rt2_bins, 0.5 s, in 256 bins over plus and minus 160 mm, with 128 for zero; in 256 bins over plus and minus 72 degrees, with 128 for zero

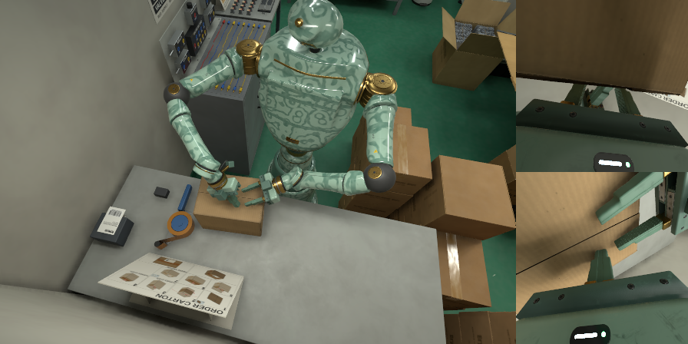R 507 -97 205, 11 50 -86, -24 85 46, 0. L 466 -73 203, 56 -76 -32, 81 59 0, 50. Base. Camera 821 148 1148, -44 -21 -87, -40 92 -2

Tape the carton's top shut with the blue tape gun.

0 130 118 163 128 128 128 162 128 128 128 128 128 128 138 128 128 128
